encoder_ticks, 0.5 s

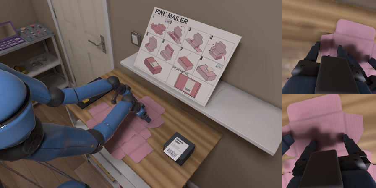R joints -19 26 58 -13 -60 28, 656 -56 869, 46 -4 -89, -8 -100 0, 94. L joints -12 29 57 0 -55 8, 696 90 889, 50 -10 -86, -8 -99 7, 61. Torso joints 779. Base. Camera 85 -591 1808, 52 50 -70, 69 -72 0
1827,2348,2706,1906,1369,2369,94,1916,2373,2692,2047,1426,2142,61,779,0,0,2048

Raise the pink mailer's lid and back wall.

1827,2360,2656,1908,1398,2374,94,1901,2382,2703,2047,1403,2156,60,778,0,0,2047
